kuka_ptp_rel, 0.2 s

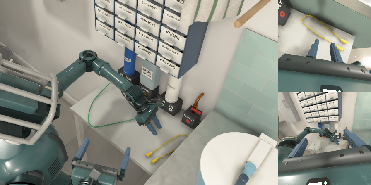R joints 66 35 6 129 -76 81 15, 313 -132 454, 32 94 -7, 95 -32 4, 110. L joints 85 58 -86 110 -105 55 20, 537 188 92, 51 -35 -79, -57 -82 0, 34. Torso joints 250. Base. Camera 316 -580 1149, 11 68 -72, 99 -9 7

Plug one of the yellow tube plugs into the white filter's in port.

L: PTP_REL {A1 -0.67, A2 -1.05, A3 0.89, A4 -3.05, A5 7.56, A6 -0.89, A7 -12.91}
